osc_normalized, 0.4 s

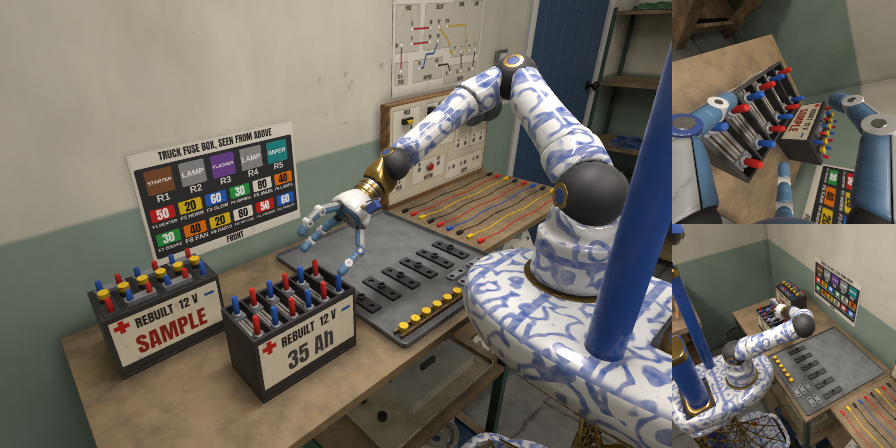R 413 329 246, -2 87 -50, 83 29 47, 119, tips 0 -66 147, 55 32 147, -64 37 146. Base. Camera -193 747 666, 71 -55 -45, -63 -78 -4

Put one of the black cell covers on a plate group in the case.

[-0.001, 0.003, 0.037, 0.000, 0.000, 0.000, -0.61, 0.000, 0.000, 0.000, 0.000, 0.000, 0.000, 0.036, -0.020, -0.002, 0.000, 0.000, 0.000]
